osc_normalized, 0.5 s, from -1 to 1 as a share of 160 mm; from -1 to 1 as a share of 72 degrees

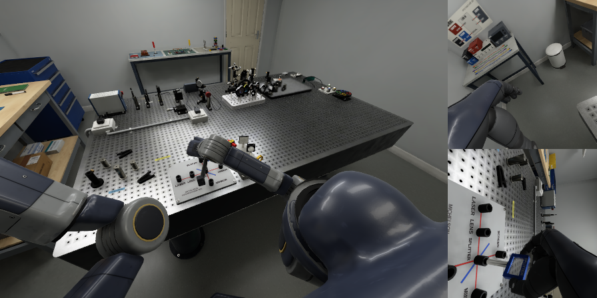R 549 -275 126, 33 -52 -78, 85 53 1, 28, tips 16 17 124, 16 75 125, 6 45 63, -10 42 56, -22 42 51. L 424 254 334, 5 -6 -100, -11 -99 5, 96, tips 15 12 123, 21 -106 124, 4 -106 125, -13 -107 122, -28 -104 102. Base. Head -36 42. Camera 101 -52 607, 60 -44 -67, -59 -80 0

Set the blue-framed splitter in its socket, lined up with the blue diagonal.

[0.004, -0.008, -0.065, 0.001, 0.001, -0.007, 0.75, 0.000, 0.000, 0.000, 0.000, 0.000, 0.000, 0.000, 0.000, 0.000, 0.000, 0.000, 0.000, 0.000, 0.000, 0.000, 0.002, 0.001, -0.001, 0.000, 0.000, 0.000, -1.00, 0.000, 0.000, 0.000, 0.000, 0.000, 0.000, 0.000, 0.000, 0.000, 0.000, 0.000, 0.000, 0.000, 0.000, 0.000, 0.000, 0.000, 0.000, 0.000, 0.000]
